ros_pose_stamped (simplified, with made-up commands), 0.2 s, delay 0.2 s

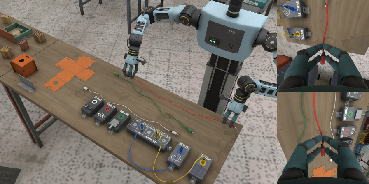R 446 -393 159, 34 3 -94, 94 1 34, 0, tips 19 -8 131, 19 6 132, -19 11 130, -19 -13 130. L 446 217 158, 34 -3 -94, -94 -1 -34, 0, tips 19 6 131, 19 -5 132, -19 -11 131, -19 13 130. Base. Camera 1349 308 1194, -57 -40 -72, -57 82 0
right_pose: {position: {x: 0.4456, y: -0.3926, z: 0.1595}, orientation: {x: 0.691, y: 0.701, z: 0.133, w: 0.114}}
right_gripper: {position: 0.0000}
right_thumb: {thumb_x: 0.0191, thumb_y: -0.0075, thumb_z: 0.1314}
right_index: {index_x: 0.0186, index_y: 0.0062, index_z: 0.1317}
right_middle: {middle_x: -0.0186, middle_y: 0.0111, middle_z: 0.1302}
right_ring: {ring_x: -0.0186, ring_y: -0.0126, ring_z: 0.1303}
left_pose: {position: {x: 0.4456, y: 0.2174, z: 0.1582}, orientation: {x: -0.699, y: 0.693, z: -0.134, w: 0.114}}
left_gripper: {position: 0.0000}
left_thumb: {thumb_x: 0.0189, thumb_y: 0.0059, thumb_z: 0.1310}
left_index: {index_x: 0.0186, index_y: -0.0055, index_z: 0.1316}
left_middle: {middle_x: -0.0186, middle_y: -0.0109, middle_z: 0.1305}
left_ring: {ring_x: -0.0186, ring_y: 0.0128, ring_z: 0.1304}
base: {forward: 0.0000, left: 0.0000, turn_left: 0.000}

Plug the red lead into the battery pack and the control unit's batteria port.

right_pose: {position: {x: 0.4457, y: -0.3909, z: 0.1601}, orientation: {x: 0.691, y: 0.702, z: 0.133, w: 0.114}}
right_thumb: {thumb_x: 0.0181, thumb_y: 0.0090, thumb_z: 0.1230}
right_index: {index_x: 0.0186, index_y: -0.0184, index_z: 0.1171}
right_middle: {middle_x: -0.0186, middle_y: -0.0088, middle_z: 0.1202}
right_ring: {ring_x: -0.0186, ring_y: 0.0084, ring_z: 0.1197}
left_pose: {position: {x: 0.4456, y: 0.2190, z: 0.1575}, orientation: {x: -0.699, y: 0.693, z: -0.133, w: 0.114}}
left_thumb: {thumb_x: 0.0189, thumb_y: -0.0094, thumb_z: 0.1231}
left_index: {index_x: 0.0186, index_y: 0.0193, index_z: 0.1172}
left_middle: {middle_x: -0.0186, middle_y: 0.0107, middle_z: 0.1200}
left_ring: {ring_x: -0.0186, ring_y: -0.0094, ring_z: 0.1197}
base: {forward: 0.0000, left: -0.0050, turn_left: 0.000}
